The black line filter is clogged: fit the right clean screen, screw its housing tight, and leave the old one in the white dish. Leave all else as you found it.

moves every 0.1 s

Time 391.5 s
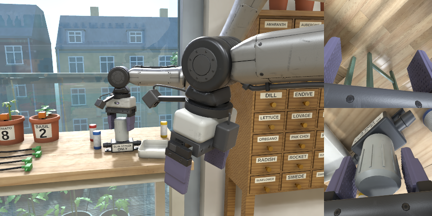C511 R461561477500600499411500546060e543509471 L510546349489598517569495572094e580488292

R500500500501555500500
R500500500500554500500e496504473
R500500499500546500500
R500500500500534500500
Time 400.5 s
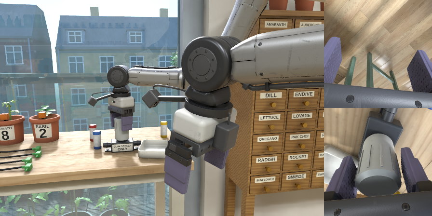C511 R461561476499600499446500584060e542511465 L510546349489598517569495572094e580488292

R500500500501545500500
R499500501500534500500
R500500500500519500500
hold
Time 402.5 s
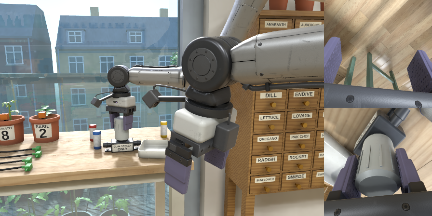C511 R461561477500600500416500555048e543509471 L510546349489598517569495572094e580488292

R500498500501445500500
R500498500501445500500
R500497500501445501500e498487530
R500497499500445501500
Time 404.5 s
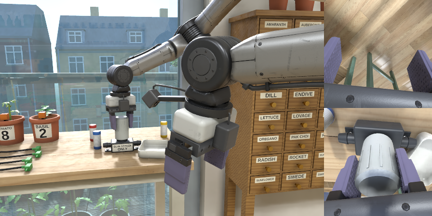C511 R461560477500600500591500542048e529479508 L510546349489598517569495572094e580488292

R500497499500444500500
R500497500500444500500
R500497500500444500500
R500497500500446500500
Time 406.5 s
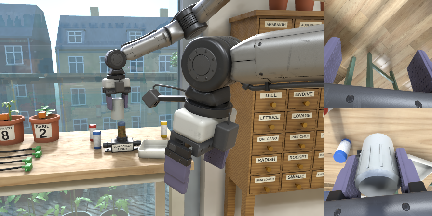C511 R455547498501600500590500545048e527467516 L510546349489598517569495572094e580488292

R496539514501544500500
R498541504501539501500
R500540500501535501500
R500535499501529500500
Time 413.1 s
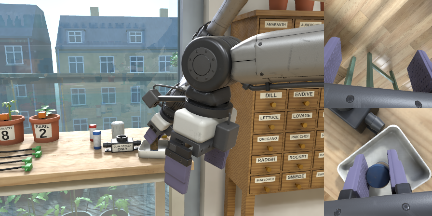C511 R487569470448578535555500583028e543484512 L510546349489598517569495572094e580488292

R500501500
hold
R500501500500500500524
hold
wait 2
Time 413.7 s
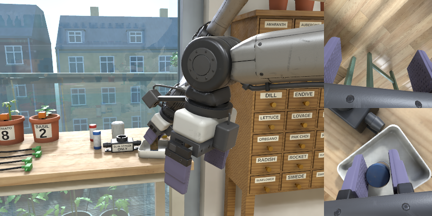C511 R487569470448578535555500583035e543484512 L510546349489598517569495572094e580488292

R500500500
hold
R500497500
R502487499
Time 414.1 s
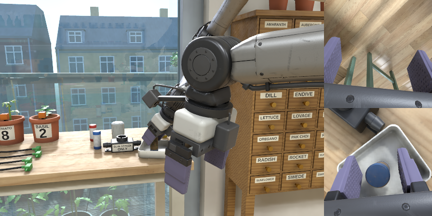C511 R487569470448578535555500583052e543484512 L510546349489598517569495572094e580488292

R501476499
R488472501500497500500
R472476504500493500500
R459486507500491501500
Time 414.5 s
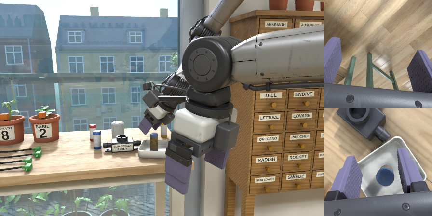C511 R484559470447578533552500585052e539477516 L510546349489598517569495572094e580488292

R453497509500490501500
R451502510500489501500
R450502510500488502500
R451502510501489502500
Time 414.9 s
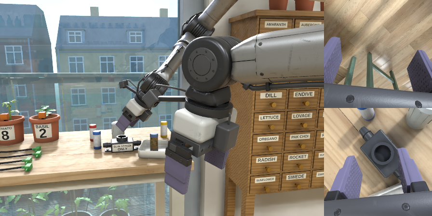C511 R461558475440577523536500593052e532475514 L510546349489598517569495572094e580488292

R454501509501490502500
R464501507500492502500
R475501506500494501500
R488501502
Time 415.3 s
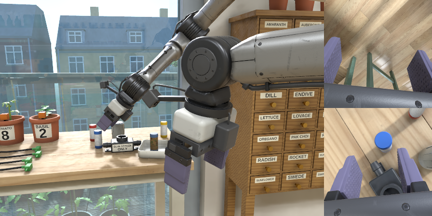C511 R445558478436575516525500597052e527475511 L510546349489598517569495572094e580488292

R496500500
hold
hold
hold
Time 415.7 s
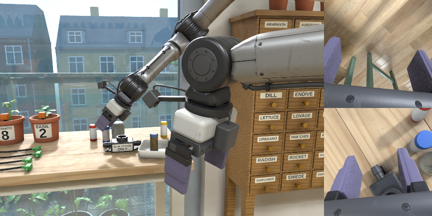C511 R444558478436575516524500597052e527475510 L510546349489598517569495572094e580488292

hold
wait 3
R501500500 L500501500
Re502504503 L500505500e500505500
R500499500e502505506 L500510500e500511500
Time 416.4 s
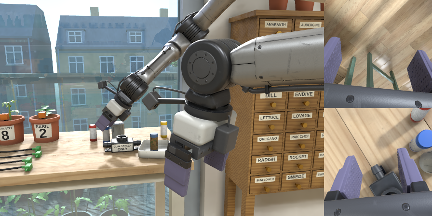C511 R445559478436575516524500597052e527476511 L510547349489598517569495572094e580488293

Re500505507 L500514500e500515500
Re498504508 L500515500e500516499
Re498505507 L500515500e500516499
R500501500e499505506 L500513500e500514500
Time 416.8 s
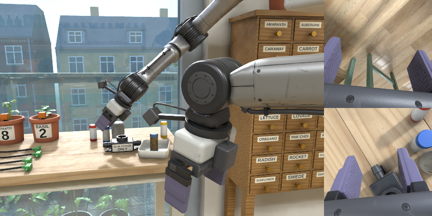C511 R445558478436575516524500597052e527478514 L510554349489598517569495572094e580495292

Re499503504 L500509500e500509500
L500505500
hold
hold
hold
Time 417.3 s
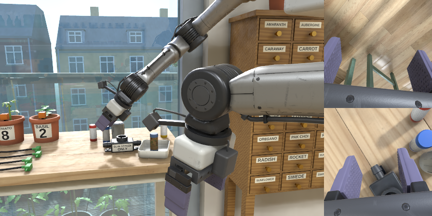C511 R444558478436575516524500597052e526479515 L510556349489598517569495572094e580498292

R500489504501497498500
R500476510501494495500
R500466517500492492500
R501465522499489489500
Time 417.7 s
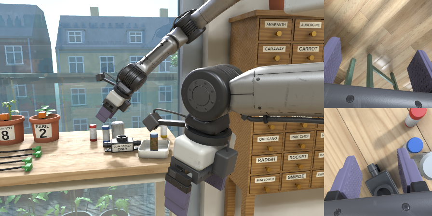C511 R445552481439578513519498598052e525468520 L510556349489598517569495572094e580498292

R502479527498487486500
R503495531497486484500
R502512528497485486500
R500529521499484491500
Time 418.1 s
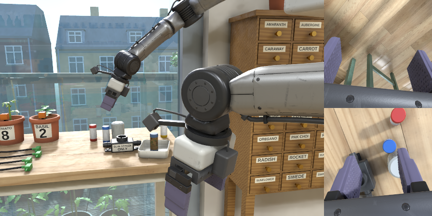C511 R445546495457590498496500600052e524455524 L510556349489598517569495572094e580498292

R499539512501486494500
R497538505501491497500
R494532502501495499500
R492526500
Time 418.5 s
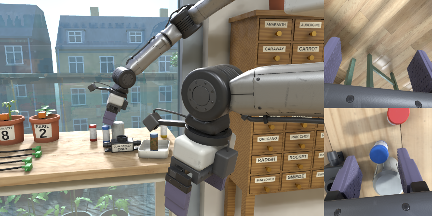C511 R444562498463592493481500598052e522467518 L510556349489598517569495572094e580498292

R492522498
R492520498
R494514499
hold
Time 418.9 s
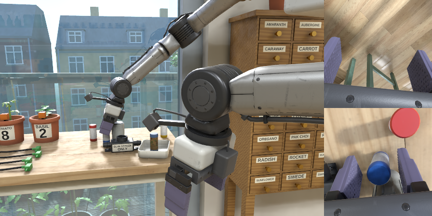C511 R441570497463593493481500598052e520475512 L510556349489598517569495572094e580498292

R499501500
R500500500
hold
R500500500500500500472
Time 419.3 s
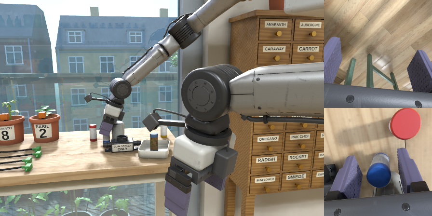C511 R441570497463592493481500598052e520476512 L510556349489598517569495572094e580498292

R500500500
hold
hold
hold
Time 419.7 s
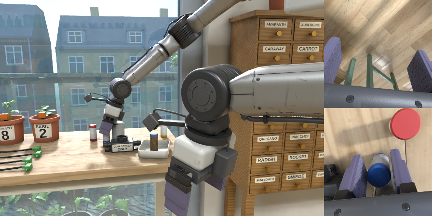C511 R441570497462592493481500598031e520476512 L510556349489598517569495572094e580498292

hold
hold
hold
R500492500
R500478500
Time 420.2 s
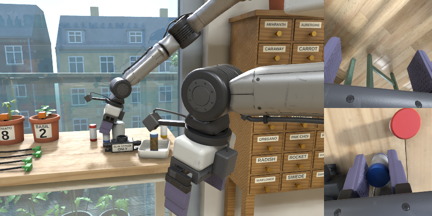C511 R441569497463592493481500598028e520475512 L510556349489598517569495572094e580498292

R500462501
R500451501
R505453495500506499500
R514464485500517498500
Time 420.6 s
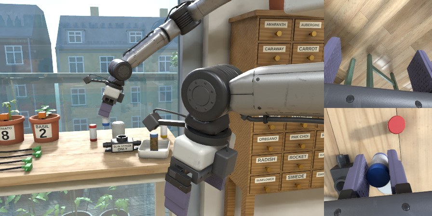C511 R441551497462592495484499599028e522460521 L510556349489598517569495572094e580498292

R522476477499525497500e505485509
R527488472500531498500e508502505
R530497471500535499500e507515500
R529504471500535501500
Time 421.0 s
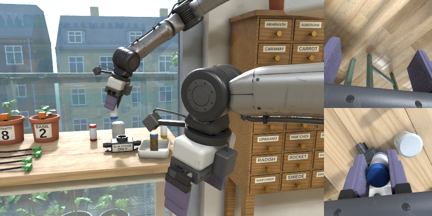C511 R451544487465593508521499598028e524459523 L510556349489598517569495572094e580498292

R525509474501531502500
R516515483501520502500
R507520493500508501500
R501522499
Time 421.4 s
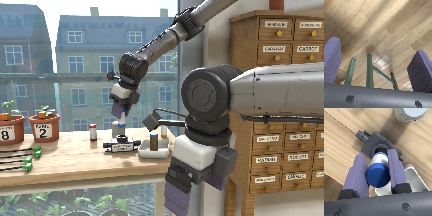C511 R460550478469592521556500583028e525469519 L510556349489598517569495572094e580498292

R499521500
R500514500
R501506500
hold
